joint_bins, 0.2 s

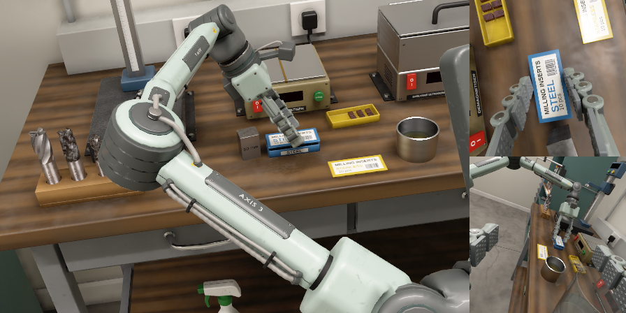R joints 46 31 14 126 -65 85 -16, 391 -120 221, 13 99 -7, 98 -11 19, 116. L joints -42 130 43 82 -34 79 -74, 573 261 43, 0 -48 -88, -100 0 0, 44. Torso joints 239. Camera -320 373 627, 82 0 -58, -8 -99 -11

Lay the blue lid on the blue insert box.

128 128 128 128 128 128 128 255 127 128 127 129 128 126 127 77 128
